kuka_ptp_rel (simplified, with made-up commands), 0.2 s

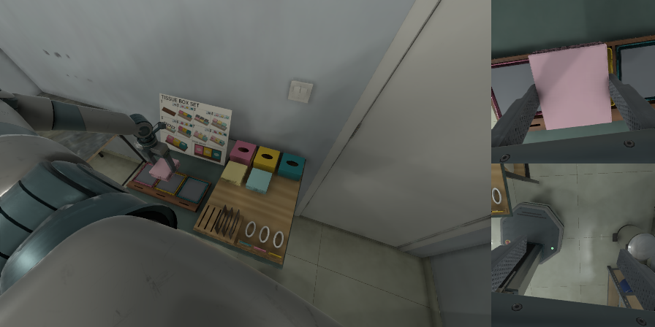R joints 105 69 -70 139 -60 107 -104, 351 -328 551, 0 0 -100, 0 -100 0, 128. L joints 12 87 -54 99 78 -49 26, 352 631 111, 0 0 -100, 19 -98 0, 92. Torso joints 922. Base. Camera 116 39 837, 50 30 -81, 52 -86 0

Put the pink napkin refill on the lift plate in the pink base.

L: PTP_REL {A1 -1.89, A2 1.85, A3 -1.39, A4 -5.31, A5 7.32, A6 3.95, A7 -9.21}
L: GRIP(89.6)
